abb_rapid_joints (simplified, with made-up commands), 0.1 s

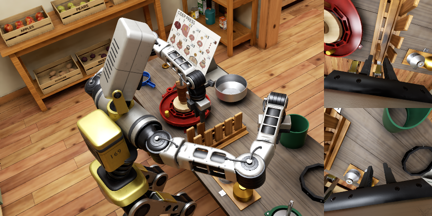R joints 99 69 -95 95 -86 94 -14, 441 -379 152, 0 1 -100, 65 -76 0, 30. L joints 109 -3 -98 95 -72 80 86, 327 -98 165, 0 0 -100, -15 -99 0, 30. Torso joints 349. Base. Camera -253 -817 1139, 36 63 -69, 78 -61 -16
T_ROB_R: MoveAbsJ [99.2,68.7,-94.5,95.5,-86.0,93.5,-13.7], v10, fine, tool0;
T_ROB_R: g_MoveTo 30.0;
T_ROB_L: MoveAbsJ [109.1,-2.7,-97.9,94.9,-71.6,79.9,85.8], v10, fine, tool0;
T_ROB_L: g_MoveTo 30.2;
Set_torso [349.0];
Set_base [0.0,0.0,0.0];

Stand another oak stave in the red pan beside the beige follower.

T_ROB_L: MoveAbsJ [107.2,-3.2,-99.9,95.5,-73.7,77.9,86.5], v150, fine, tool0;
Set_base [-0.1,0.0,0.0];
